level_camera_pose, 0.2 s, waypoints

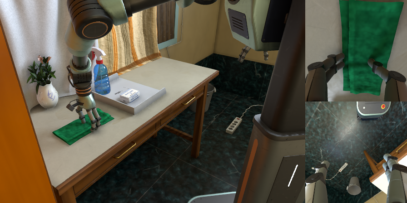R 554 427 1227, 0 100 0, -99 0 -13, 126, tips 0 -75 146, 12 74 147, -12 74 147. L -269 569 807, -2 100 1, -78 -2 62, 56, tips 0 37 145, 12 -36 147, -12 -36 147. Camera 588, 0 50 87, 100 0 0
R638607557500600500401500487126t500500500i500500500m500500500 L433642452498600501422498562056t500500500i500500500m500500500

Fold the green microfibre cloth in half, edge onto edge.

L432643453499600500422500563031t500487500i500512500m500512500
